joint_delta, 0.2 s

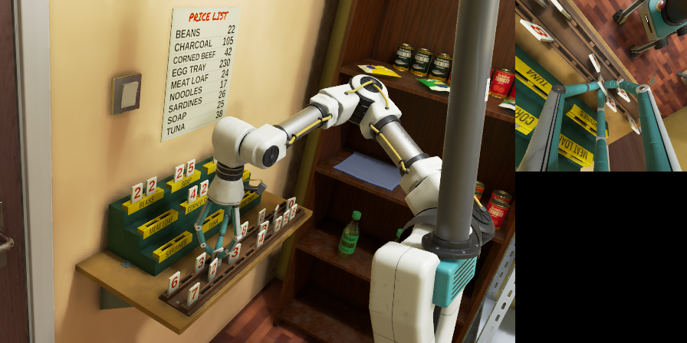R joints 128 22 -104 118 109 -76 -28, 521 29 49, 0 0 -100, -48 88 0, 7, tips 0 -9 200, 10 6 200, -7 4 200. Torso joints 178. Base. Camera -80 733 711, 54 -72 -43, -74 -65 17

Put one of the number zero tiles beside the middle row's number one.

R516508520488527476484496t500501500i498499499m504498500 B500500500
